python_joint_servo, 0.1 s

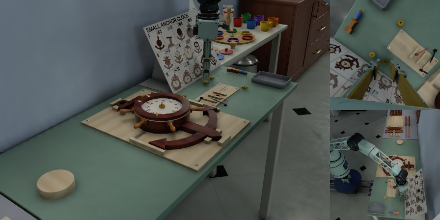R joints 25 59 61 0 60 -55, 946 -427 47, 0 0 -100, -50 87 0, 37. Torso joints 38. Base. Camera 175 898 657, 53 -71 -46, -80 -60 -1
arm.servo_j([0.437, 1.023, 1.061, -0.001, 1.056, -0.959])
arm.gripper.move(0.037)
torso.move(0.038)
base.move(0.000, 0.000, 0.000)

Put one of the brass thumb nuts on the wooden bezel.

arm.servo_j([0.436, 1.030, 1.065, -0.001, 1.044, -0.958])
